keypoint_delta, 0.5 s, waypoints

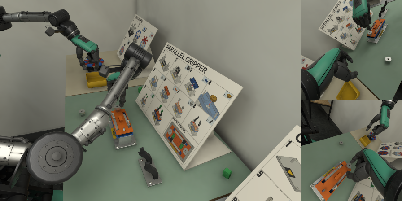R -114 400 606, -1 100 -2, -66 0 75, 19, tips 15 23 124, 15 70 125, 7 44 74, -10 40 66, -21 39 60. L -255 360 801, 1 100 0, -98 1 19, 20, tips 15 -22 124, 15 -71 125, 6 -43 74, -9 -40 66, -21 -39 59. Base. Camera 1342, 1 55 84, 100 -2 0

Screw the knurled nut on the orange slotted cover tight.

R498512515506499499498499504t500500500i500500500m500500500r500500500l500500500 L500499499504501499495501501t500500500i500500500m500500499r500500499l500500500 B500500500
